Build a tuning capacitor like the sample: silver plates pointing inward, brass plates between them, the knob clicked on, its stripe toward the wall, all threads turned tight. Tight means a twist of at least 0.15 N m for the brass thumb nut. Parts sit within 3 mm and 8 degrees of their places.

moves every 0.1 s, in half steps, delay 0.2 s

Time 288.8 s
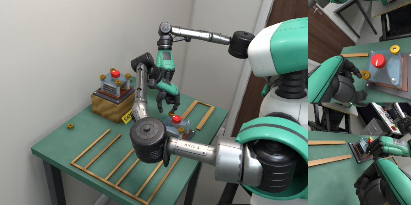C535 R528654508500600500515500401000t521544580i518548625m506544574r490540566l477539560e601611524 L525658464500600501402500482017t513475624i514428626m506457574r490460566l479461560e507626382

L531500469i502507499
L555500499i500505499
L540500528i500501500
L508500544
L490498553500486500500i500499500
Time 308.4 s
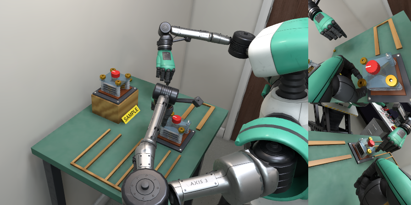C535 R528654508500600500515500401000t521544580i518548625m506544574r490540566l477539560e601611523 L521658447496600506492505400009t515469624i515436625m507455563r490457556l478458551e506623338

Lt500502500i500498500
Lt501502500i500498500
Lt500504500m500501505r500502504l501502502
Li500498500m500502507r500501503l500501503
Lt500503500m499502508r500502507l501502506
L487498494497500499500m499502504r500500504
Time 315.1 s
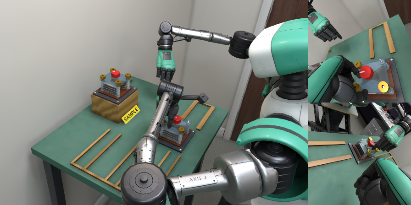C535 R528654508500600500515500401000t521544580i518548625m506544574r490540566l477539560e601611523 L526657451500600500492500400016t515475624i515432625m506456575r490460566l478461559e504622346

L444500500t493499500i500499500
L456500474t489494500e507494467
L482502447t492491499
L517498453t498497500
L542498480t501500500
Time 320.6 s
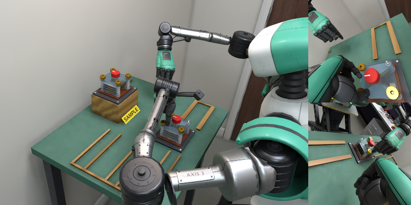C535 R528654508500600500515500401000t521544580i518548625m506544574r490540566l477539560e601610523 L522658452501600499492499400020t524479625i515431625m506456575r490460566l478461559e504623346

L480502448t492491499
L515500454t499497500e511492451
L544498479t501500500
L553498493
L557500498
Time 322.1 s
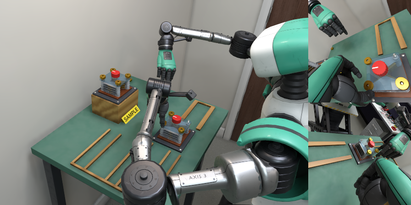C535 R527654508500600500515500401000t521544580i518548625m506544574r490540566l477539560e601611523 L515658446500600500492500400018t515476624i515431625m506456575r490460566l478461559e506623339

L553498493
L556500496i501503500
L539500524i501508499
L515500552
L485500544i500501500
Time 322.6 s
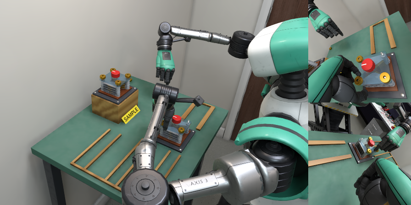C535 R528654508500600500515500401000t521544580i518548625m506544574r490540566l477539560e601611524 L526658444500600500492500400018t514476624i515429626m506456575r490460566l478461559e506623340

L460500517500498500500
L446498503502484499500e501492491
L441498497503472501500
L458498469501466502500t489494499
L490502444500464500500t490491499
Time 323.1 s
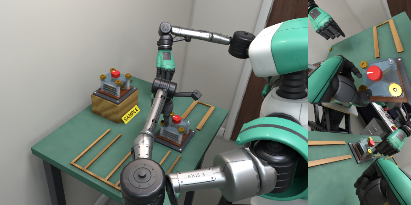C535 R528654508500600500515500401000t521544580i518548625m506544574r490540566l477539560e601611523 L520658451501600500499500400023t526482625i515431625m506456575r490460566l478461559e505622344

L527500458500464500500t498498500
L548498492498464501500t501500500
L557498515498464501500
L555500520500464500500
L514500514503464503500i502508499
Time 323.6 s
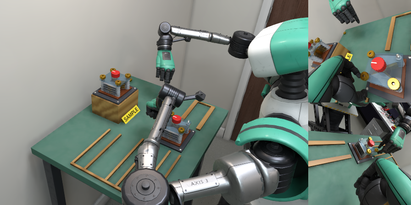C535 R527654508500600500515500401000t521544580i518548625m506544574r490540566l477539560e601611523 L521658444500600500532500405019t514475624i514425626m506456575r490460566l478461559e505621341

L469498509506468504500
L465500504505480502500i500501500e500496504
Le500494500
hold
hold
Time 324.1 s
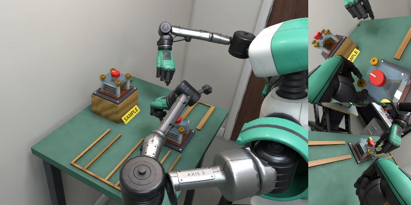C535 R528654508500600500515500401000t521544580i518548625m506544574r490540566l477539560e601611524 L521658447498600503555504416016t515475624i515431625m506456575r490460566l478461559e504621346

hold
hold
hold
L497500499t501498500i500503500
Lt501496500i500505500
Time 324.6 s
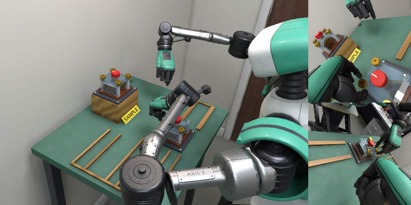C535 R528654508500600500515500401000t521544580i518548625m506544574r490540566l477539560e601611523 L521658447498600503555504416016t515475624i515431625m506456575r490460566l478461559e504621346

L500500500t500496500i500505500
Lt500496500i500505500
Lt500497500i500505500
Lt500501500i500506500
Lt501490497i502511496m500500499r500500499
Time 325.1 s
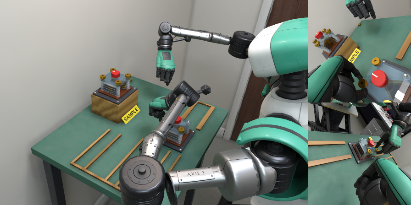C535 R528654508500600500515500401000t521544580i518548625m506544574r490540566l477539560e601611523 L521658447498600503555504416010t515471624i515437626m506456575r490460566l478461559e504621346

Lt502478493i504522491m500500497r500500497l501500497
L501500497500504500500t503469487i506529485
L502500499500524500500t503470488m500500497r500500497
L502498499500544500500t503470488i506529486m500500497r500500497l501500498
L500498500500556500500m500500497l500500498
L502498499500560500500m500500497r500500497l500500498
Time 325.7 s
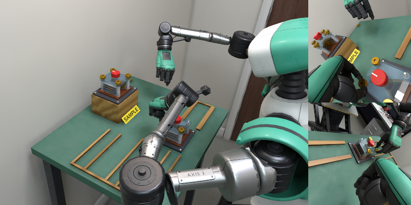C535 R528654508500600500515500401000t521544580i518548625m506544574r490540566l477539560e601611523 L521659447498600503545503411007t516469624i515439625m507456571r490460563l479461556e505621343

L502498499502560499500t500470488m500500497r500500497l500500498
L504498499502560499500
L502498499500492500500t497471488i506530486m500500497r500499497l500499498
L506498500
Lt502473489m500500497l500499498
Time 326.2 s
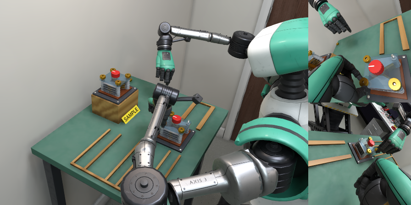C535 R527654508500600500515500401000t521544580i518548625m506544574r490540566l477539560e601611523 L519659447500600503499503400004t516467624i515439625m507456567r490460559l479460553e506622339

hold
Lm500499498r499499499l500499499
L502498499
hold
Lt505473489r500498499
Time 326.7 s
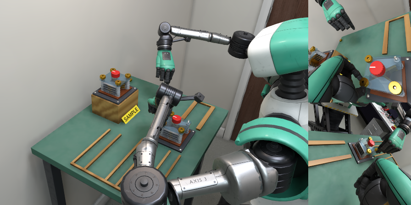C535 R527654508500600500515500401000t521544580i518548625m506544574r490540566l477539560e601611523 L520658447499600503513503401004t513467624i516440625m507455563r490458557l478459551e506622339

hold
L502498499
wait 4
Lt502486495i503515494
Lt499500500i500501500
Lt500501500i500499500
Lt500501500i500499500
Lt500501500i500499500
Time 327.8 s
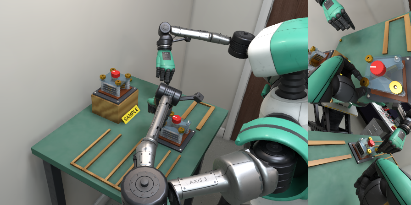C535 R527654508500600500515500401000t521544580i518548625m506544574r490540566l477539560e601611523 L519658447499600503513503401007t514469624i516439625m507455563r490457556l478458551e506622339

L500500500t501502500i500498500
Lt501507500i500494500m500502503r500502504l500501503
Lt501506500i500493499m500501503r500501503
Li499495500m500501507r500502507l501502506
Lm499501507r500501504
Lm499500506r500500504l500500503
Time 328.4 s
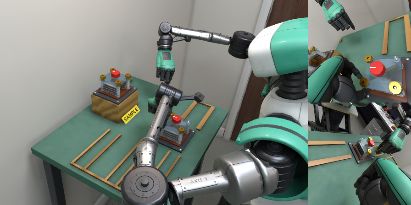C535 R528654508500600500515500401000t521544580i518548625m506544574r490540566l477539560e601611523 L520658447499600503513503401016t515475624i515431625m507456566r490458559l478459554e506622339

Li500501500m500500502r500500502l500500502
Lm500500502r500500502
Lm500500502
Lr500500502l501500501
L504500499500488500500r500501501
L508500499500464500500r500501501
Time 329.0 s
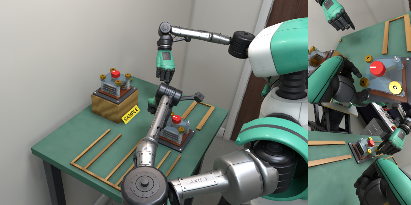C535 R528654508500600500515500401000t521544580i518548625m506544574r490540566l477539560e601611523 L520658447499600503513503401017t515476624i515430625m506457573r490459565l478461559e506622339

L511498500500446500500
L509498501500438500500
L504498500500450500500
hold
L500500500500494500500
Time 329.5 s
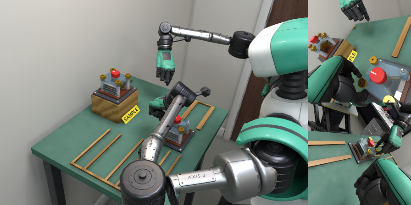C535 R528654508500600500515500401000t521544580i518548625m506544574r490540566l477539560e601611523 L521658447499600503553503415017t515476624i515430625m506457573r490460566l479461559e504622345

hold
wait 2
L500498500
L498498501t500498500i500503500
Lt500496500i500505500
Li500505500
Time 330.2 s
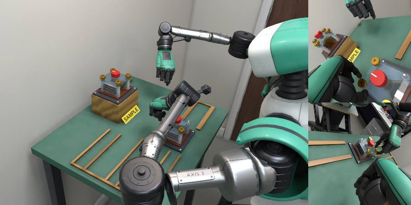C535 R528654508500600500515500401000t521544580i518548625m506544574r490540566l477539560e601611523 L521658447498600503555503416017t515476624i515431625m506457573r490460566l479461559e504622346

Lt500497501i500506500
Lt500497501i500506500
Lt500496500i501506500
Lt500494500i500501500
Lt500497499i501504499
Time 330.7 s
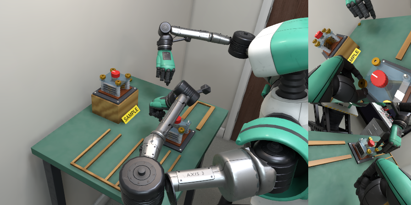C535 R528654508500600500515500401000t521544580i518548625m506544574r490540566l477539560e601611523 L521658447498600503555503416008t515470625i515437626m506457574r490460566l479461559e504622346

Lt501487496i502515495m500500499r500500499l500500499
Lt503476491i505527489m500500497r500500497l500500497
L500500500500504500500t503468487i506533484
L502500499500524500500m500500497r500500497
L502498499500546500500t503469487m500500497r500500497l501499498e506494470
L502498499500556500500m500500497l501499498
L502498499500560500500m500500497r500500497l501499498
